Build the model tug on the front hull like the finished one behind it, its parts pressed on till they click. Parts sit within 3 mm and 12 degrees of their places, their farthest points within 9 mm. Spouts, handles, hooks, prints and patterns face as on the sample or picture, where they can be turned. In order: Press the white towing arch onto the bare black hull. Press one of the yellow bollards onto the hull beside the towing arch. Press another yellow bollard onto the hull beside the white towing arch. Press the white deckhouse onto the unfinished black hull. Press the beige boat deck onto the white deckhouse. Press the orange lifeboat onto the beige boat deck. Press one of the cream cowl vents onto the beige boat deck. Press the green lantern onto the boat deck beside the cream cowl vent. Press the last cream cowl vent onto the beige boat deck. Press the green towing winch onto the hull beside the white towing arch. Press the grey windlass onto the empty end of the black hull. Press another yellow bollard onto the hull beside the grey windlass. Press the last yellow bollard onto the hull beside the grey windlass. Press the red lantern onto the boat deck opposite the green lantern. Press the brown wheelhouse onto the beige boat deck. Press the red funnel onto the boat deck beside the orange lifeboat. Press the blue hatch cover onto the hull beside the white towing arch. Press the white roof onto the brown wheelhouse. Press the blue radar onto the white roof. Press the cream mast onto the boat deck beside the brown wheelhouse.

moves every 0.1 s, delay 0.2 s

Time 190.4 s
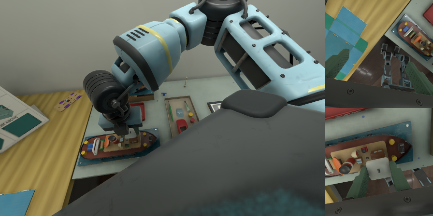C555 R473599290501600499599499513040e533520331 L399530253500600500584500554110e398479176 E468554

R500503500
hold
hold
R500506500
R500512501
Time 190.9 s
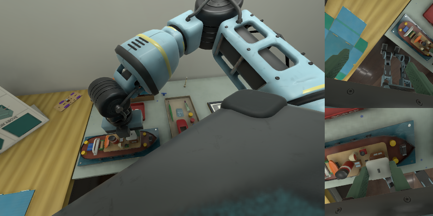C555 R473600290501600499599499513040e533521332 L399530253500600500584500554110e398479176 E468554

R500512501501500500500
R500508500
R500507499
R500507500
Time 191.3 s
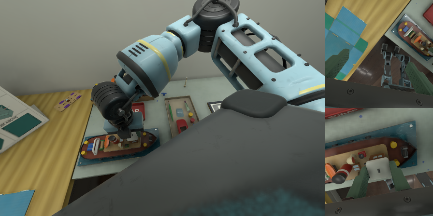C555 R473604290501600500599499513040e532524332 L399530253500600500584500554110e398479176 E468554

R500509500
R500511500
R500512500
hold
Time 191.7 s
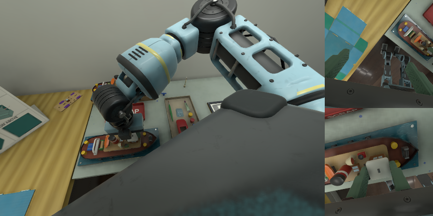C555 R472605290500600500599500513040e531524332 L399530253500600500584500554110e398479177 E468554

hold
hold
R500505500
R500501500
R500500500
